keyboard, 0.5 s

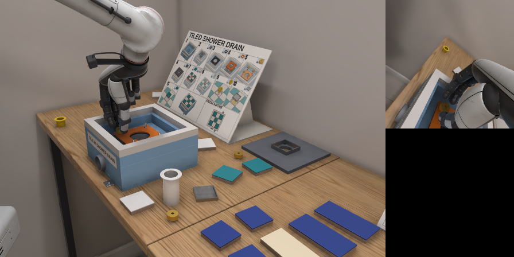R -190 383 888, 2 100 1, -56 0 83, 26, tips 21 42 177, 34 90 178, 9 89 177, -14 57 94, -31 56 84. Base. Camera 492, 0 41 91, 100 -1 0

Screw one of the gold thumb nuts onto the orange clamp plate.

> d2 f8 s1 q33 x10 thumb 0 6 0 index 0 -6 0 middle 0 -6 0
